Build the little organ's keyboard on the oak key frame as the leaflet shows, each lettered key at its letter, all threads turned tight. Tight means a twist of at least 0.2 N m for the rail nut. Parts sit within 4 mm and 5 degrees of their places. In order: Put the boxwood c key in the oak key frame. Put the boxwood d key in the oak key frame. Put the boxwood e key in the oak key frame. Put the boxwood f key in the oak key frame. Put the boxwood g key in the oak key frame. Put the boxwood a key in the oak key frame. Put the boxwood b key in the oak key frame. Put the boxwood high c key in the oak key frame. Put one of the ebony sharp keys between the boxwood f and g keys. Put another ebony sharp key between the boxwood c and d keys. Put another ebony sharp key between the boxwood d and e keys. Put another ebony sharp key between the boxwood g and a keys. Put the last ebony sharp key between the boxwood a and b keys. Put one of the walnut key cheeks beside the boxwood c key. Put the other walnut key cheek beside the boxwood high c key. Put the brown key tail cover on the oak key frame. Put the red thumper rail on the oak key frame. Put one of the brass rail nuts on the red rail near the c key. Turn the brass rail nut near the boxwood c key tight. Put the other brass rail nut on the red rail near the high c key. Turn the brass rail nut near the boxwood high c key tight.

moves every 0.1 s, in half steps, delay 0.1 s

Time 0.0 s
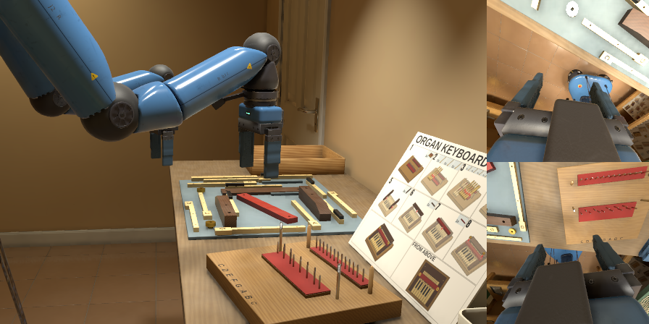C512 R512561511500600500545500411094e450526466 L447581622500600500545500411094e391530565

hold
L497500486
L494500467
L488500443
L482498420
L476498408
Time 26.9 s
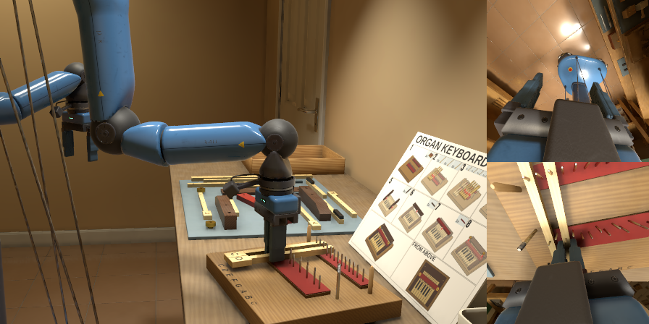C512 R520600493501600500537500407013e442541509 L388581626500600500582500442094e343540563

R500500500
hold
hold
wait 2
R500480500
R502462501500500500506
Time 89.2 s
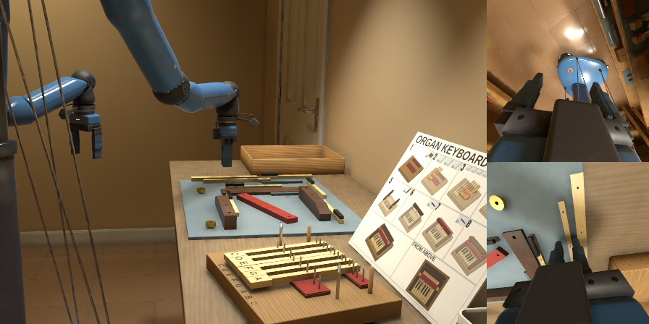C512 R491595673500600500482500598021e456526602 L380587666500600500582500443094e335546602

hold
R498514499
R499530497
R500544500
R500550500
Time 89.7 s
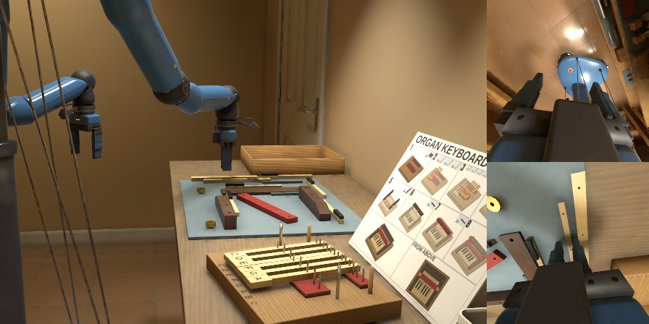C512 R491599673500600500482500598021e456526602 L380587666500600500582500443094e335546602

R500540500
R500524500
R500510500
R500502500
hold
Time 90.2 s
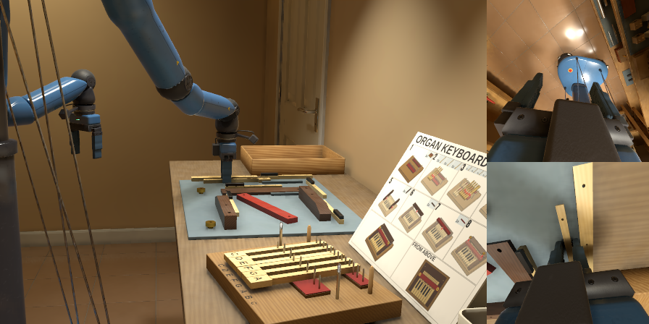C512 R491608673500600500482500598021e458523605 L380587666500600500582500443094e336546602

R498500499500500500479
hold
R500498500
hold
hold
hold
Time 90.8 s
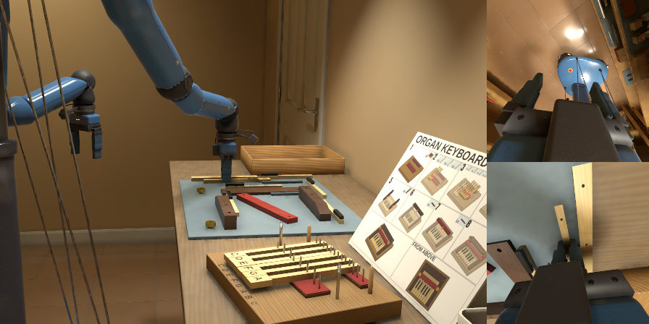C512 R491608673500600500482500598011e458523605 L380587666500600500582500443094e336546602

hold
R500500500
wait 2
R500482500
R501458498
R501430491500504500500
R505412479500510500500
